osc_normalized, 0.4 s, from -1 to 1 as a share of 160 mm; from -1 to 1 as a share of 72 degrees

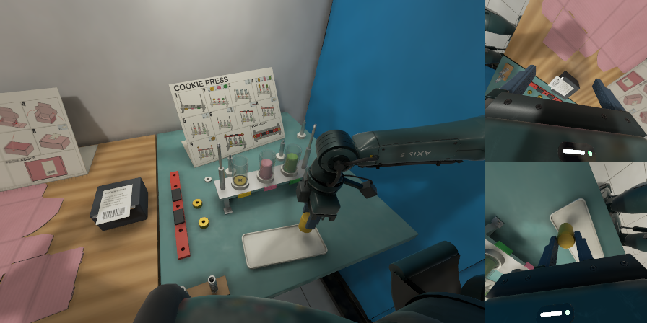R 317 -274 84, 0 0 -100, -93 38 0, 32. L 431 339 296, 0 0 -100, 88 48 0, 110. Base. Head -19 41. Camera 109 -28 512, 71 -24 -66, -33 -95 0

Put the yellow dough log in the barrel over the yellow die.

[0.365, 0.233, 0.335, 0.000, 0.000, 0.000, 0.45, 0.000, 0.000, 0.000, 0.000, 0.000, 0.000, -1.00, 0.000, 0.000, 0.000, 0.000, 0.000]
